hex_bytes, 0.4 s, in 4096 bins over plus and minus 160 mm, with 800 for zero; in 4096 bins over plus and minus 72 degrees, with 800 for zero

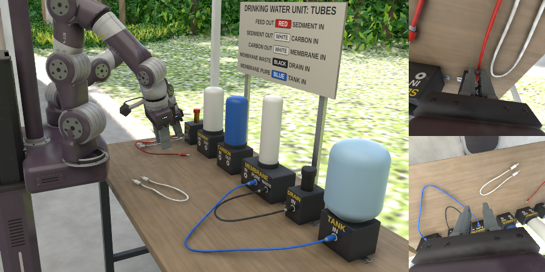R -114 383 1080, 10 96 28, -48 -20 85, 28. L -109 582 1751, 27 95 14, -45 0 89, 13. Base. Camera 636, 1 32 95, 100 -2 0

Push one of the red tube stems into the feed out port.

800800800800800800B3E7807F7829800800800FFF800800800
